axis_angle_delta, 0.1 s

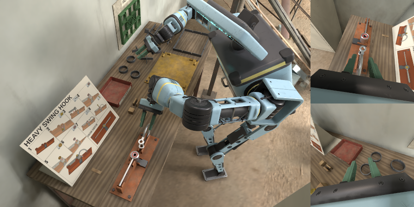R 551 -326 159, 80 14 -58, 18 -98 0, 35. L 561 170 128, 36 63 -69, 87 -50 0, 36. Base. Camera 604 755 1001, -9 -63 -77, -99 14 1

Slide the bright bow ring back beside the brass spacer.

right position: 0.0 0.0 0.1; rotation: 0.03 -1.00 0.02 0.1
left position: 0.0 0.0 0.0; rotation: -0.88 0.27 -0.40 0.2
base: 0.0 0.0 0.0
